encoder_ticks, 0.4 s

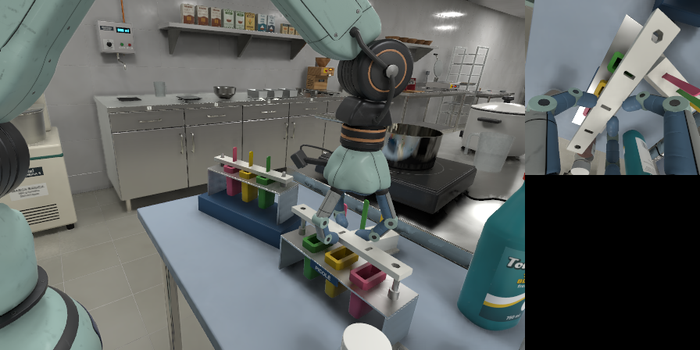R joints 46 23 104 7 48 -26, 320 -350 122, -1 -1 -100, 91 -41 -1, 33, tips 0 -31 133, 19 11 131, -17 10 132. Torso joints 272. Base. Camera -105 -438 380, 80 47 -36, 52 -85 4
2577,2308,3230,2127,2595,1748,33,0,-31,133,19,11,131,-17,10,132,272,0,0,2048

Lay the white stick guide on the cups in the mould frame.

2576,2310,3231,2126,2592,1749,18,0,-28,131,20,9,130,-15,6,130,272,0,0,2048
